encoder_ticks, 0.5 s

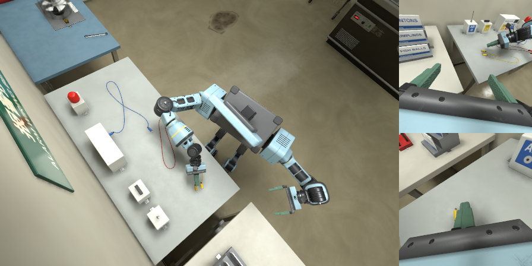R joints -37 146 74 119 -123 40 57, 545 5 892, 52 59 -62, 76 -65 2, 0. L joints 39 70 50 124 114 -87 172, 399 383 1055, 60 -60 -53, -70 -71 0, 110. Torso joints 268. Base. Camera 861 48 2186, -41 -16 -90, -61 78 13
1622,3715,2891,3404,648,2504,2694,0,2487,2841,2615,3457,3347,1053,4009,110,268,0,0,2048

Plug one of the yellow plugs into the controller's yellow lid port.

1625,3668,2879,3448,641,2490,2678,32,2487,2841,2615,3457,3347,1053,4008,110,268,0,0,2048
